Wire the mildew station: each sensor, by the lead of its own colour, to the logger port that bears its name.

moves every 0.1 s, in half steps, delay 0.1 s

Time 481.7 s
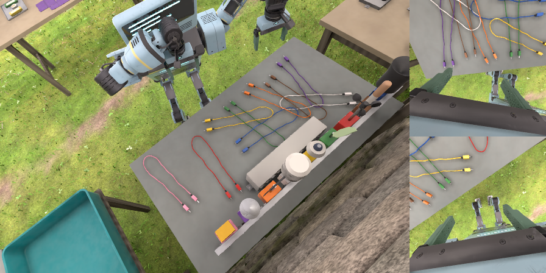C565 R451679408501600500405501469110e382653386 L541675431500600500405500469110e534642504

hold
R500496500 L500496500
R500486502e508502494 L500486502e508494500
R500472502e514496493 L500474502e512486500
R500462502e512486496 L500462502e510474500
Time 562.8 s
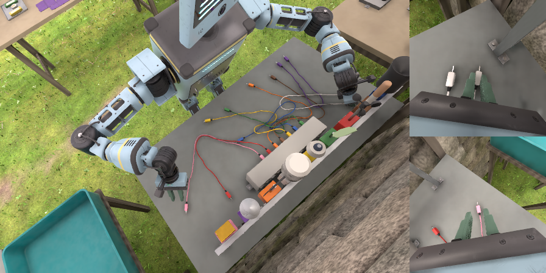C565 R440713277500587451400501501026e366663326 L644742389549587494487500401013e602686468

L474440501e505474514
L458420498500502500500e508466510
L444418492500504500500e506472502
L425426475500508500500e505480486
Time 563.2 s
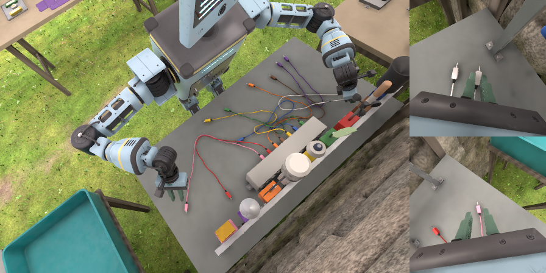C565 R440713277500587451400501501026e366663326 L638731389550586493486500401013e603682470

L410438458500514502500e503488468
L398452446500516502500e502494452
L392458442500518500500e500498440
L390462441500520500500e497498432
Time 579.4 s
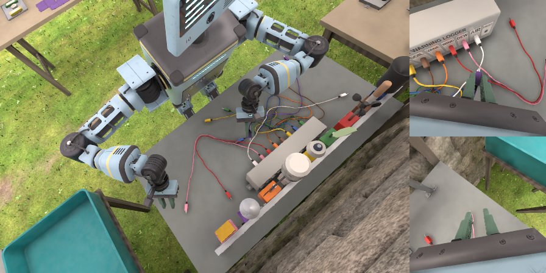C565 R431713270499587451400500501026e357663319 L514720341506587451401500487013e574676403

L456506394498426498500e374506391
L468534413498440498500e391518423
L483560433498458498500
L500566460498478500500
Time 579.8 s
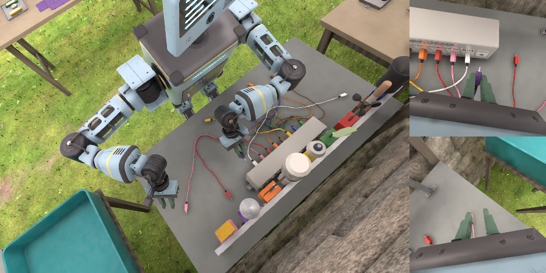C565 R431713270500587451400500501026e357664319 L506723322527587459416500445013e555678388

L509554480
L508532492
hold
hold
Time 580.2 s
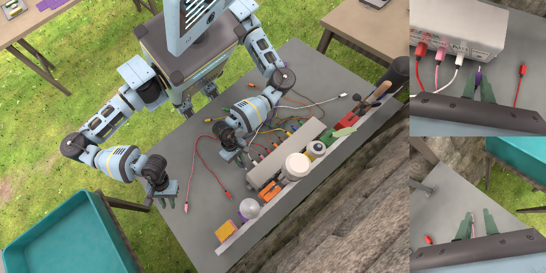C565 R431713270500587451400500501026e357664319 L506734316531587461422500437013e549684386

hold
hold
L514498495
L524496491
L522498489
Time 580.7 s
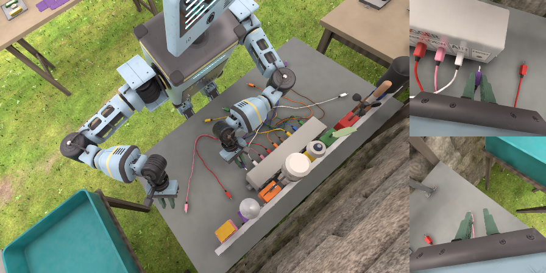C565 R431713270500587451400500501026e357664319 L508733315531587461422500437013e550684387

L512500489
L506502488
L506502488
L508500488
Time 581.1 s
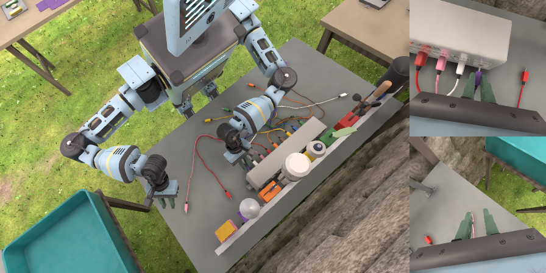C565 R431713270500587451400500501026e357664319 L511734313531587461422500437013e550683387

L513502487
L510502488
hold
hold
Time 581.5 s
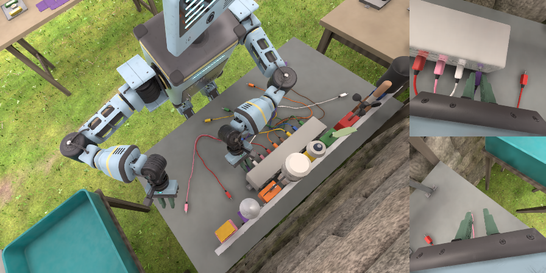C565 R431713270500587451400500501026e357664319 L512733312531587461422500437013e550683387

L513506485e498492498
L521506475
L521508477
hold
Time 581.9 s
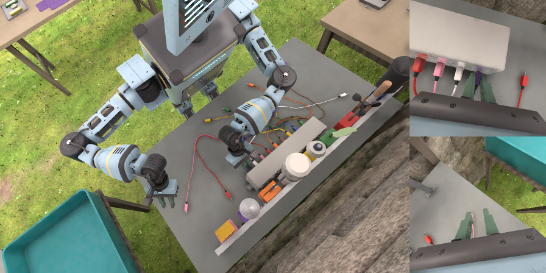C565 R431712271500587450400500501026e357663319 L513733310531587462422500437013e550682386

hold
L506504492
L500500500
L498500502
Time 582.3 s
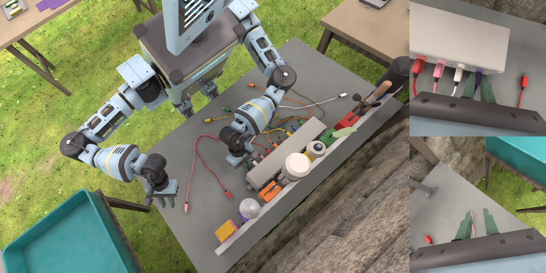C565 R431713270500587451400500501026e357663319 L513733310531587462422500437013e550682387

hold
hold
hold
L500500502500500500513
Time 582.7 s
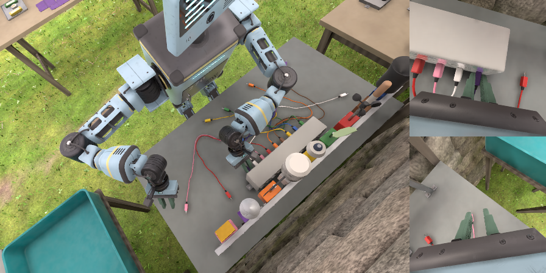C565 R431713270500587451400500501026e357663319 L513733310531587461422500437013e550682387

hold
hold
hold
L498496502
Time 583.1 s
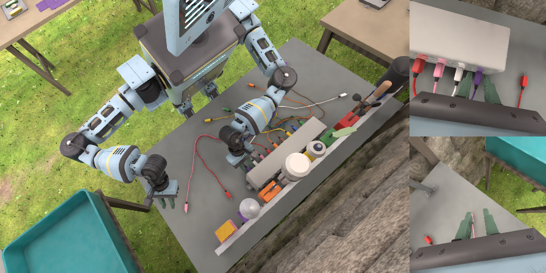C565 R431713270500587451400500501026e357663319 L513733311531587461422500437026e550682387

L490474512
L487450525500498500500
L504436546500492500500
L532438561500484500500e545470520
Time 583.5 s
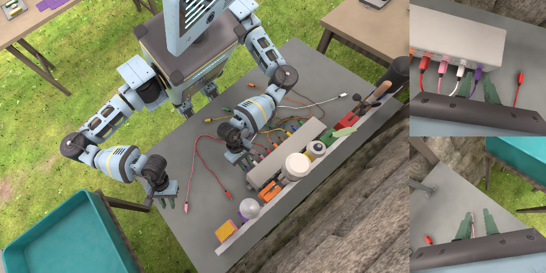C565 R431713270500587451400500501026e357663319 L511726315531587461423500437026e553679388

L565456571500478500500e561478535
L591480574502472500500e572494551
L605492574502470500500e576482559
L607496572502468500500e575472565
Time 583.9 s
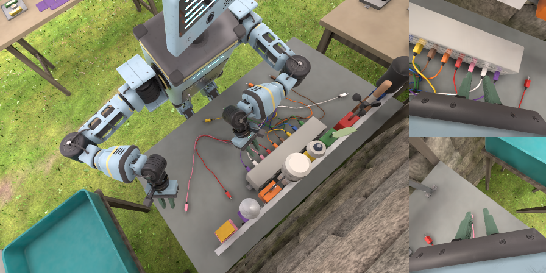C565 R431713270500587451400500501026e357663319 L523718328537587466433499426026e564676394

L607494574500468500500e571460569
L605494574500470500500e565466575
L605492574502470500500e559480578
L605494574502470500500e553494584
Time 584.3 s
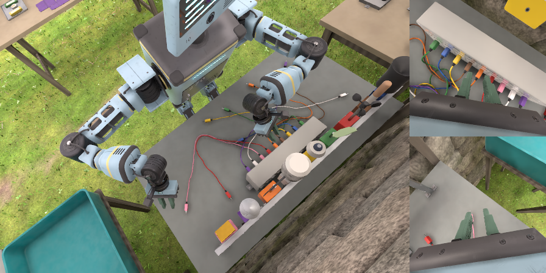C565 R431713270500587451400500501026e357663319 L546717343543587475451499413026e580669409

L603496574502470500500e547496586
L601492572500470500500e540492588
L601494572500470500500e534494587
L603492574500470500500e526494587
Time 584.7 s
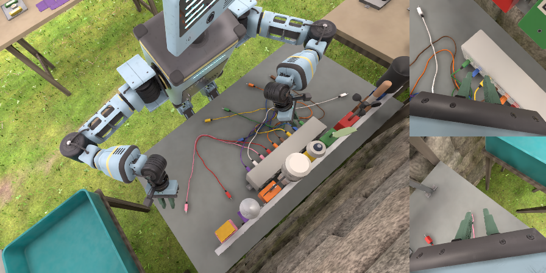C565 R431713270500587451400500501026e357664319 L572715361548587487474500403026e592668433

L603492574502470500500e521494585
L601492574502470500500e515494581
L601494572500470498500e511494579
L601492572500470498500e507494578
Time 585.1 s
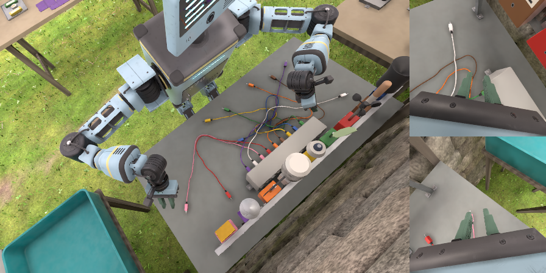C565 R431713270500587451400500501026e357664319 L594714377549587498497500400026e596666451

L601494574500470500500e501494568
L601496574500470500500e499494566
L597510570500472500500e498500554
L588530562500476498500e496508542
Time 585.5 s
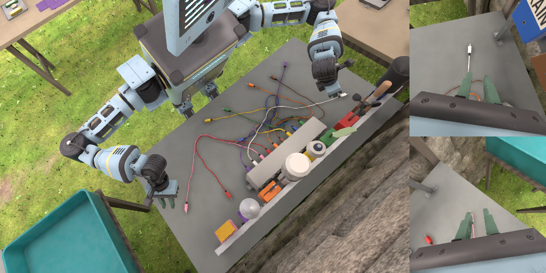C565 R431713270500587451400500501026e357664319 L616713392548587509519500402026e596666465

L568562545500484498500
L545586526
L526582511502498500500
L514558505
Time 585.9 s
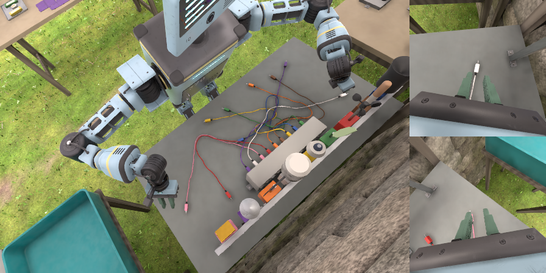C565 R431713270500587451400500501026e357663319 L629725400547587514528500404026e595669469

L504532500
hold
hold
hold
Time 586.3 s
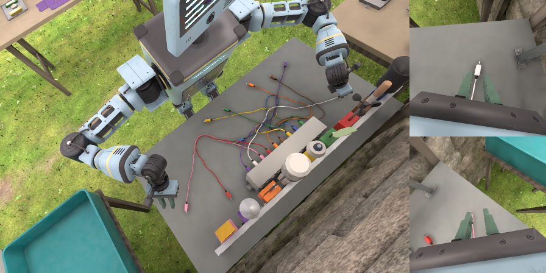C565 R431713270500587451400500501026e357663319 L630733401547587515529500404026e595672468

hold
L514520503500500500493
L528538505
L530544505
L522534505
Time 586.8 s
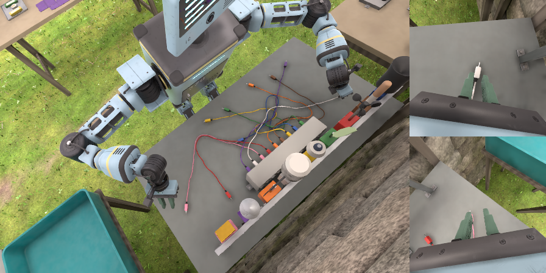C565 R431713270500587451400500501026e357664319 L633737401547587515529501404019e595674468

L510520504
hold
L500500500
L500500500500500500481
